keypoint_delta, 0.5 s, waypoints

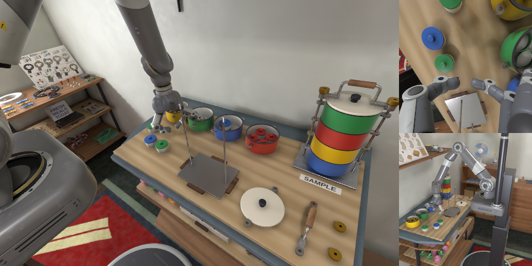R -161 466 631, -1 100 3, 85 0 53, 21, tips 0 -23 158, 30 124 158, 0 21 160, -30 124 157. Base. Camera 582, -7 62 78, 99 11 0

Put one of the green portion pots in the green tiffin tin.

R438512486506501494497501490t500500500i500502498m500500500r500501500 B500500500
